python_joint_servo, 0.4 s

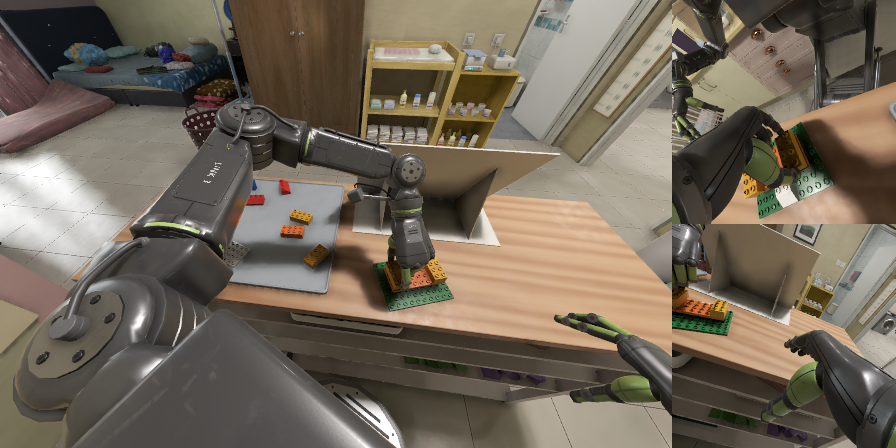R joints -13 57 12 132 -110 53 -166, 392 -242 72, 15 39 -91, 91 31 28, 96, tips 15 -12 123, 21 106 124, 4 106 125, -13 107 122, -28 104 102. L joints 98 33 -108 95 133 -69 -87, 389 75 61, 1 0 -100, 72 70 0, 38, tips 15 -10 124, 14 -82 125, 7 -45 63, -10 -43 56, -22 -42 51. Torso joints 340. Base. Head 33 47. Camera 88 43 509, 57 38 -73, 55 -84 0
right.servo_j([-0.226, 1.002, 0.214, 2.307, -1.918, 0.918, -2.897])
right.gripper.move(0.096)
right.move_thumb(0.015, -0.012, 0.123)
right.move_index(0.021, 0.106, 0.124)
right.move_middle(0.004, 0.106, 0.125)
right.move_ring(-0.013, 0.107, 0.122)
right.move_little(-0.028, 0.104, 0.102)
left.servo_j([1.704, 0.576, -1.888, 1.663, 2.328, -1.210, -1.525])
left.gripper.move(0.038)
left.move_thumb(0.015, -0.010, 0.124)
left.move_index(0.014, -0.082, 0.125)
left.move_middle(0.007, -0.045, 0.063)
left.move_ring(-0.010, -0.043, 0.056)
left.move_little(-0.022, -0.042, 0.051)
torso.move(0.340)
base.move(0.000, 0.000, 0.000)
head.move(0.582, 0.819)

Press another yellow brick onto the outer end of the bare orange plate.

left.servo_j([1.693, 0.574, -1.889, 1.659, 2.321, -1.205, -1.530])
left.gripper.move(0.023)
left.move_thumb(0.017, -0.040, 0.119)
left.move_index(0.018, -0.051, 0.119)
left.move_middle(0.007, -0.044, 0.063)
left.move_ring(-0.011, -0.042, 0.056)
left.move_little(-0.021, -0.042, 0.051)
